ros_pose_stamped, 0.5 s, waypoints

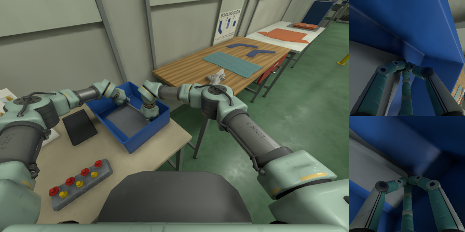R 562 146 53, 14 16 -98, -63 -75 -21, 3, tips 0 -9 147, 12 5 146, -4 5 147. L 741 340 53, 59 3 -81, 76 34 56, 2, tips 0 4 147, 9 -7 147, -9 -7 147. Base. Head 0 48. Camera 106 3 603, 66 0 -75, 0 -100 0
right_pose: {position: {x: 0.5624, y: 0.1462, z: 0.0531}, orientation: {x: -0.935, y: 0.339, z: -0.038, w: 0.098}}
right_gripper: {position: 0.0027}
right_thumb: {thumb_x: 0.0000, thumb_y: -0.0093, thumb_z: 0.1466}
right_index: {index_x: 0.0116, index_y: 0.0048, index_z: 0.1456}
right_middle: {middle_x: -0.0042, middle_y: 0.0047, middle_z: 0.1474}
left_pose: {position: {x: 0.7407, y: 0.3402, z: 0.0534}, orientation: {x: 0.545, y: 0.780, z: 0.189, w: 0.244}}
left_gripper: {position: 0.0017}
left_thumb: {thumb_x: 0.0000, thumb_y: 0.0039, thumb_z: 0.1474}
left_index: {index_x: 0.0089, index_y: -0.0068, index_z: 0.1473}
left_middle: {middle_x: -0.0090, middle_y: -0.0072, middle_z: 0.1472}
base: {forward: 0.0000, left: 0.0000, turn_left: 0.000}
head: {pan: 0.001, tilt: 0.838}

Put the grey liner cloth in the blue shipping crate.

right_pose: {position: {x: 0.5809, y: 0.1286, z: 0.0278}, orientation: {x: -0.935, y: 0.338, z: -0.039, w: 0.098}}
right_gripper: {position: 0.0000}
right_thumb: {thumb_x: 0.0000, thumb_y: 0.0042, thumb_z: 0.1393}
right_index: {index_x: -0.0039, index_y: -0.0025, index_z: 0.1369}
right_middle: {middle_x: 0.0117, middle_y: -0.0069, middle_z: 0.1353}
left_pose: {position: {x: 0.7596, y: 0.3242, z: 0.0282}, orientation: {x: 0.544, y: 0.779, z: 0.191, w: 0.245}}
left_gripper: {position: 0.0057}
left_thumb: {thumb_x: 0.0000, thumb_y: -0.0119, thumb_z: 0.1381}
left_index: {index_x: -0.0096, index_y: 0.0055, index_z: 0.1346}
left_middle: {middle_x: 0.0089, middle_y: 0.0052, middle_z: 0.1347}
base: {forward: -0.0001, left: 0.0001, turn_left: 0.000}
